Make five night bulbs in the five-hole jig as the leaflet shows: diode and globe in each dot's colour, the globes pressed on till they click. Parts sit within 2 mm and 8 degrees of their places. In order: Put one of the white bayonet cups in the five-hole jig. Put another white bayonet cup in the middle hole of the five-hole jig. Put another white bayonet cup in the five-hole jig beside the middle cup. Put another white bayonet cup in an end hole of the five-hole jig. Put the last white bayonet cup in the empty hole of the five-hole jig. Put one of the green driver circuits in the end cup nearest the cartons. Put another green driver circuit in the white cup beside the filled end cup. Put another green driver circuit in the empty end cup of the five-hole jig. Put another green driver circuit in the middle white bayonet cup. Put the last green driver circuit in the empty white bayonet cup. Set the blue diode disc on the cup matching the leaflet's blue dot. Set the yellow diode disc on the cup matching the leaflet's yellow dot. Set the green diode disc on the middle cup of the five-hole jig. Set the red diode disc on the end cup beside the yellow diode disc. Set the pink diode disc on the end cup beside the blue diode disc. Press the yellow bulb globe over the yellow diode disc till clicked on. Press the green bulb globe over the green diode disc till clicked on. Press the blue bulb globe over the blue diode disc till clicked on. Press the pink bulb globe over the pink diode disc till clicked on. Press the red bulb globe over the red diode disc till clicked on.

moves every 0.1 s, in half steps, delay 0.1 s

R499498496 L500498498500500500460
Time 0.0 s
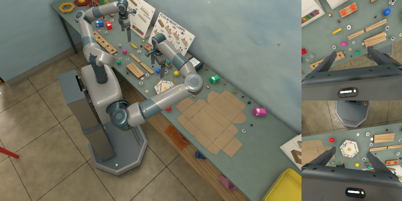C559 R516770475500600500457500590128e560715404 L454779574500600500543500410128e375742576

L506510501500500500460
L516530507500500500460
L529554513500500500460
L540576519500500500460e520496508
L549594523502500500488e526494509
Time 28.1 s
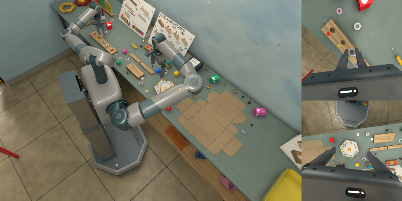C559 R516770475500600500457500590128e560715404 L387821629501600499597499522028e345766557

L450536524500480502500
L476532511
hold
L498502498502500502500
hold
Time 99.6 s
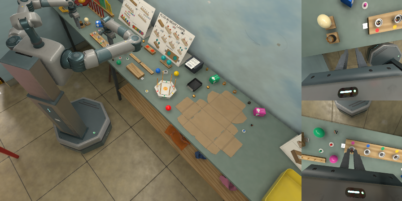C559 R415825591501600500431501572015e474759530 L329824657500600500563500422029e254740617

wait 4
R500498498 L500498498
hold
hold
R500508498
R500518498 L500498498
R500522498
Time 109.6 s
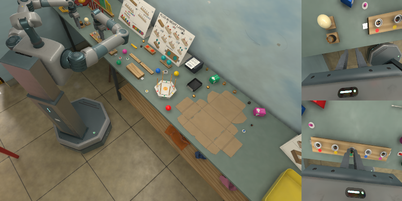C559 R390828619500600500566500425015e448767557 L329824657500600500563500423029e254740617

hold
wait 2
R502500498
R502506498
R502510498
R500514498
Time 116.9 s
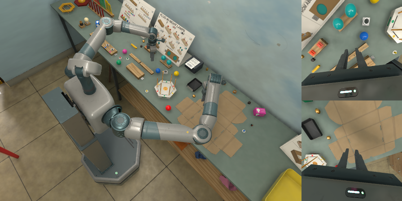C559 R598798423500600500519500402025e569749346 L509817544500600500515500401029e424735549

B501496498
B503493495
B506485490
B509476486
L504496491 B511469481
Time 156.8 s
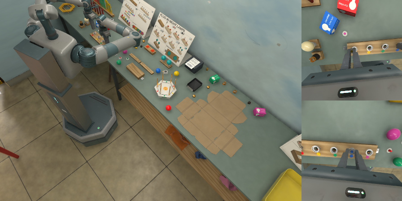C559 R403832605500600500560500420026e472772556 L365822651500600500570500429008e282737645

R543454467
R569466446 L503496493
R590480430 L516498477
R599486422 L532500455
R603492419e575486392 L550504431e558498503
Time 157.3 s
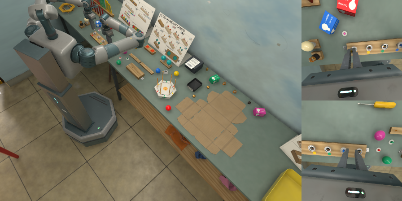C559 R413825598500600500560500420026e481768548 L366822650500600500570500429008e282737645

R603494419e570484387 L559510417
R603498419e563486382 L556516422
R601500420e556490377 L543522437
R597504422e548488379 L525518461
R590506428
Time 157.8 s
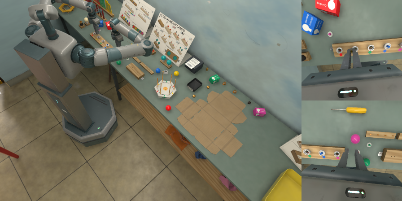C559 R436824582500600501560501420026e496765523 L377825636500600500570500429008e295738646

R576508439
R560506452
R537504468
R517500484
hold
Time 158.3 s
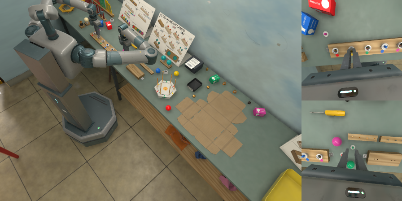C559 R451826570500600500560500420026e503764502 L379827633500600500570500429008e297739646

L498498498
hold
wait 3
R496498501 L496498501
hold
hold
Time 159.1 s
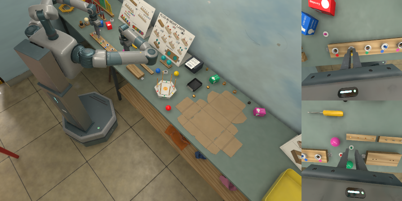C559 R452826569500600500560500420026e503763501 L379826633500600500570500429008e297738646

hold
hold
R498526498 L498512498
R496552499 L497524496
R496570499 L497530496
R498568500 L498526498
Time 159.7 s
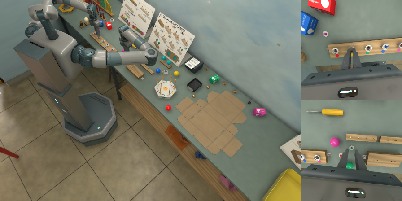C559 R452829569500600500560500420026e503765501 L378828633500600500570500429008e297740646

R498550498
R498530498
hold
hold
hold
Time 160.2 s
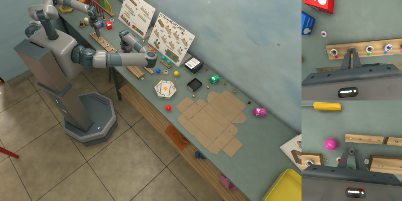C559 R452840569500600500560500420026e502771501 L378832633500600500570500429008e297742646

R500498500500500500475
hold
hold
hold
hold
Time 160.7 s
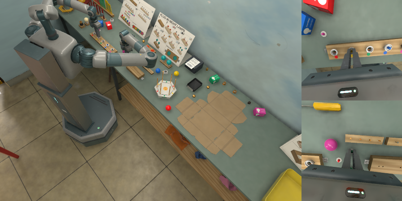C559 R452840569500600500560500420008e502771501 L378832633500600500570500429008e297742646

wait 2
R498494498
R498486498
R498470498
R498454498
R498448498
R498450498
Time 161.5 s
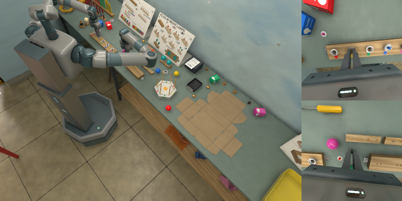C559 R452835569500600500560500420008e502769501 L378832633500600500570500429008e297742646

R498466500
hold
R498492498
R498496498
hold
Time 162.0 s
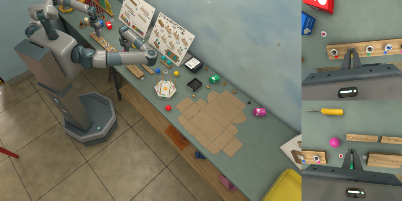C559 R452829569500600500560500420008e502766501 L378832633500600500570500429008e297742646

hold
L500500498500500500517
hold
hold
L498498498
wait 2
R489478506e498488519 L492476502
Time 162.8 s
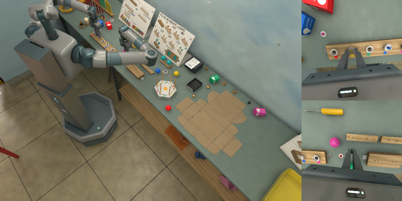C559 R452829569500600500560500420008e502766501 L378832633500600500570500429025e297742646

R475460519e495478540 L483456505
R447458543 L452450513
R423472564 L417462522
R401484580 L390476531
R393488588 L379484536e382492488
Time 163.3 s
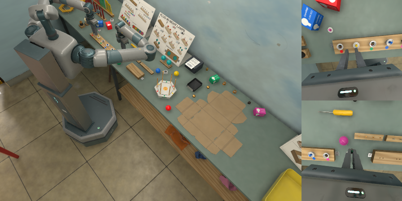C559 R443824577500600500560500420008e500764512 L369824636500600500570500429025e289738646

R391492588 L375488536e376492481
R391494588 L374490534
R392498586502500500500 L376492534
R393498588 L376494534
R393502588 L376496534
